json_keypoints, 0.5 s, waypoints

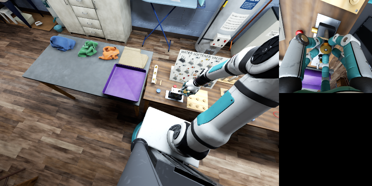R 449 -21 938, -1 10 -99, -87 48 6, 34, tips 0 -25 147, 23 -8 146, 14 20 146, -15 21 147, -23 -7 146. Base. Camera -4 209 1674, 37 15 -92, 38 -93 0
{"arm": {"points": [450.8, -33.3, 1057.3, 472.7, -34.1, 936.3, 425.8, -8.2, 939.5], "thumb": [0.0, -25.0, 146.6], "index": [23.1, -7.7, 146.2], "middle": [14.4, 19.8, 146.5], "ring": [-14.5, 20.5, 146.9], "little": [-23.3, -7.1, 146.3]}, "base": [0.0, 0.0, 0.000]}

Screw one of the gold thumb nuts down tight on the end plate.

{"arm": {"points": [449.6, -33.6, 1057.0, 468.9, -31.8, 936.3, 428.5, -10.4, 938.9], "thumb": [0.0, -20.5, 146.5], "index": [19.6, -6.7, 146.2], "middle": [11.9, 16.3, 146.5], "ring": [-11.5, 16.0, 146.9], "little": [-19.3, -6.1, 146.3]}, "base": [0.0, -0.1, 0.000]}
